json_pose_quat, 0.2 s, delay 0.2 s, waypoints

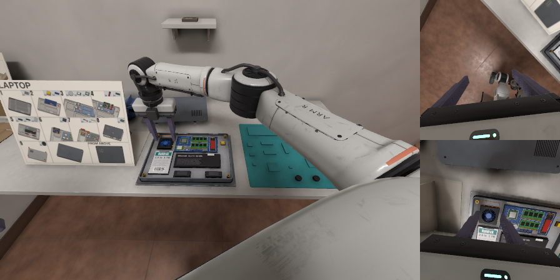R 592 -33 853, 0 0 -100, -41 -91 0, 61. L 320 340 997, 0 0 -100, 42 -91 0, 128. Base. Head -24 47. Camera 143 -32 1274, 62 -28 -73, -41 -91 0
{"right": {"position": [0.592, -0.033, 0.853], "rotation": [0.000, -0.977, 0.211, 0.001], "gripper": 0.061}, "left": {"position": [0.320, 0.340, 0.997], "rotation": [0.001, -0.977, -0.214, 0.000], "gripper": 0.128}, "base": [0.000, 0.000, 0.000], "head": [-0.420, 0.819]}

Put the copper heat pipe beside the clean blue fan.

{"right": {"position": [0.566, -0.140, 0.868], "rotation": [-0.001, -0.996, 0.088, 0.001], "gripper": 0.024}, "left": {"position": [0.320, 0.340, 0.998], "rotation": [-0.002, -0.977, -0.213, 0.001]}, "base": [0.000, 0.000, -0.001]}
